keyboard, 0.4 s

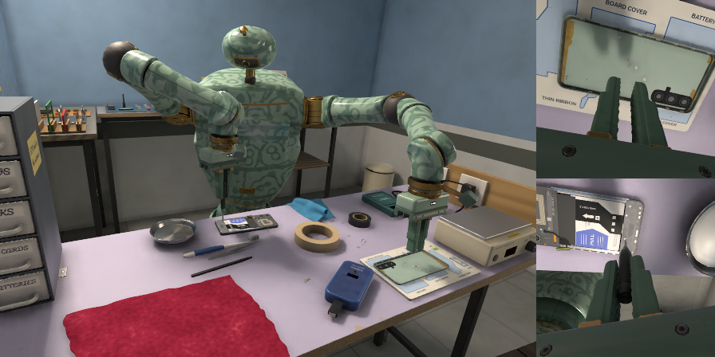R -100 324 768, -1 100 -1, -73 -1 -68, 11. L 345 367 624, 2 100 -7, -88 -1 -47, 12. Base. Camera 419, 2 34 94, 100 -5 0

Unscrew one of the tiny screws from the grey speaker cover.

R> r6 e19 x11
